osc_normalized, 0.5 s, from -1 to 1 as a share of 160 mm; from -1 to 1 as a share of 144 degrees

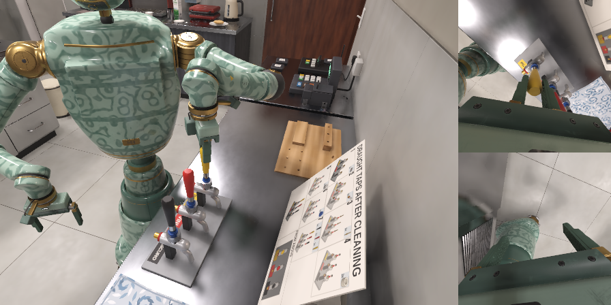R 327 -250 822, 0 0 -100, 0 -100 0, 110. L 433 224 1120, -1 0 -100, 100 7 -1, 26. Base. Camera 987 142 1561, -76 20 -61, 24 97 2

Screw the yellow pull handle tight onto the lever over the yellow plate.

[0.000, 0.000, 0.000, 0.000, 0.000, 0.000, -1.00, 0.001, 0.004, 0.004, -0.003, 0.000, -0.002, 0.25, 0.000, 0.000, 0.000]
